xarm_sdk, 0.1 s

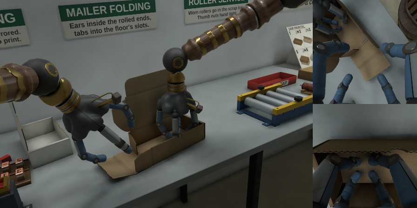R 612 -60 821, 4 0 -100, 59 81 3, 32, tips 0 -25 178, 26 -1 178, 0 27 179, -26 0 179. L 542 190 919, 13 -56 -82, -98 -17 -4, 103, tips 0 61 179, 61 0 179, 0 -62 179, -62 0 179. Base. Camera -94 362 1283, 83 -41 -38, -47 -88 -8
right.set_servo_cartesian([611.7, -60.2, 820.9, 178.6, 1.8, 143.8])
right.set_gripper_position(141)
right.move_thumb(0.0, -25.2, 177.9)
right.move_index(25.5, -1.2, 178.1)
right.move_middle(0.0, 26.8, 179.0)
right.move_ring(-26.5, 0.2, 178.7)
left.set_servo_cartesian([541.7, 190.2, 919.1, -176.9, -35.1, -82.2])
left.set_gripper_position(448)
left.move_thumb(0.0, 61.0, 178.8)
left.move_index(60.7, 0.1, 178.7)
left.move_middle(-0.2, -61.5, 178.8)
left.move_ring(-61.8, -0.1, 178.6)
base.move(0.0, 0.0, 0.0)

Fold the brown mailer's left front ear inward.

right.set_servo_cartesian([610.4, -61.4, 809.1, 177.9, 2.3, 143.7])
right.set_gripper_position(199)
right.move_thumb(0.0, -38.8, 184.1)
right.move_index(36.5, 4.9, 183.3)
right.move_middle(0.0, 26.1, 178.7)
right.move_ring(-26.7, 0.4, 178.7)
left.set_servo_cartesian([542.6, 184.9, 916.0, -176.5, -32.9, -82.4])
left.set_gripper_position(408)
left.move_thumb(0.0, 56.0, 178.8)
left.move_index(55.7, 0.1, 178.7)
left.move_middle(-0.3, -56.5, 178.8)
left.move_ring(-56.8, -0.2, 178.6)
